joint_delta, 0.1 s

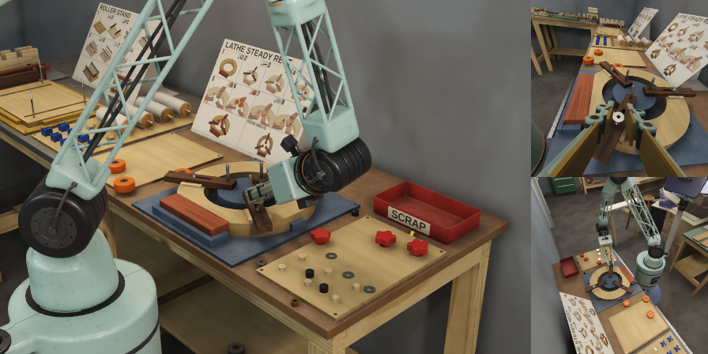R joints 135 28 135 48 68 14, -62 -420 99, 83 -15 -54, -17 -98 1, 24. Torso joints 10. Camera -1154 538 827, 67 -60 -43, -67 -74 -1

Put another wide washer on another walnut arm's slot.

R499507500500495498498
